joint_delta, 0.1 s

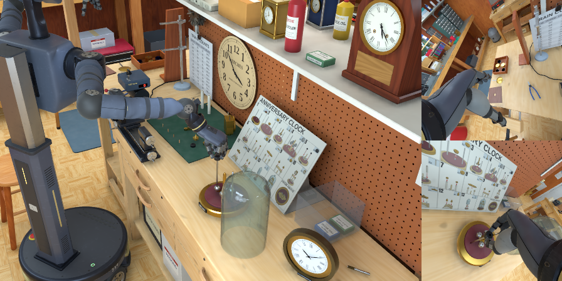R joints 87 142 -98 100 66 -47 41, 84 -763 181, 1 -2 -100, 32 -95 2, 9, tips 15 32 124, 15 65 126, 6 45 63, -10 43 56, -22 41 51. L joints 109 43 -72 102 78 -98 56, 540 175 456, 0 0 -100, -100 0 0, 96, tips 15 12 123, 21 -106 124, 4 -106 125, -13 -107 122, -28 -104 102. Torso joints 718. Base. Camera -1114 -1381 1111, 74 40 -54, 48 -88 0

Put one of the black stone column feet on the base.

R499498498499498499502491t501513496i502486495m500500500r500500500l500500500 B500500500
